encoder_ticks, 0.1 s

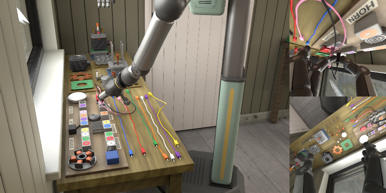R joints 127 -2 -118 79 -69 42 80, 547 40 454, 0 0 -100, 0 100 0, 126, tips 0 -75 145, 23 74 147, 0 74 147, -23 74 147. L joints 47 79 -110 101 19 -1 -20, 466 392 83, 68 -35 -65, 44 90 -2, 5, tips 0 13 144, 23 -77 145, 0 -9 146, -23 -79 145. Torso joints 909. Base. Camera -32 1587 686, 22 -88 -43, -97 -24 -1
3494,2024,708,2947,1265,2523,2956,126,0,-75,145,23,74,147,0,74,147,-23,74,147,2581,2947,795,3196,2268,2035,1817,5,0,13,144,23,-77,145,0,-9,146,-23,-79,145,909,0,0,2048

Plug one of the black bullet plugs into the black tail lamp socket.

3494,2024,708,2947,1265,2523,2956,126,0,-75,145,23,74,147,0,74,147,-23,74,147,2578,2943,795,3193,2271,2033,1817,0,0,3,140,23,-75,146,0,10,137,-23,-76,146,910,0,0,2048
